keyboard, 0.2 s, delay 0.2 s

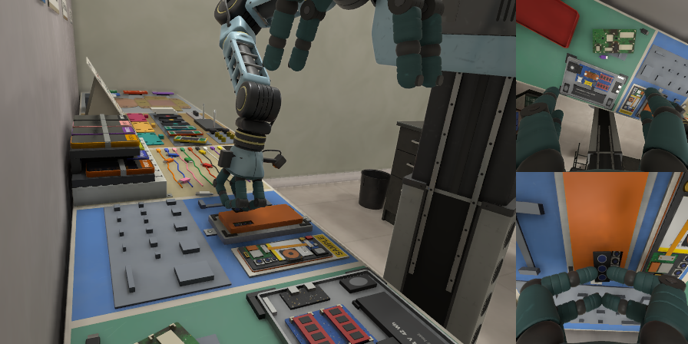R -25 312 660, -15 99 -9, 50 0 -87, 9, tips 19 -12 109, 19 13 109, -19 7 106, -19 -8 106. L 74 6 322, 0 100 0, -70 0 71, 112, tips 19 66 131, 19 -66 131, -19 -66 131, -19 66 131. Base. Camera 356, 2 32 95, 100 -7 0

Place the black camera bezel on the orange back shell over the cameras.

R> f5 s1 x9
